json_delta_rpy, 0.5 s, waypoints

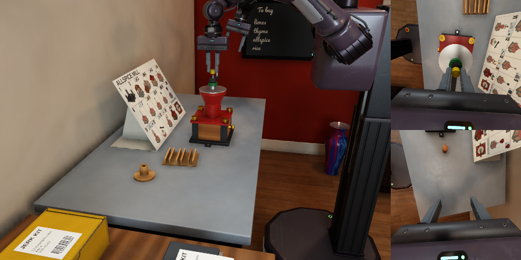R 478 -296 302, 24 20 -95, 97 -5 24, 64. L 511 93 282, 0 1 -100, 100 -1 0, 19. Base. Camera 320 1282 553, 20 -90 -40, -98 -21 -1

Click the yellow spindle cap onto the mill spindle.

{"right": {"position": {"x": -0.2, "y": 0.0, "z": 0.1}}, "left": {"position": {"x": -0.9, "y": -1.8, "z": -9.3}, "rotation": {"roll": -0.4, "pitch": 0.2, "yaw": 0.0}, "grip": 0.00}}
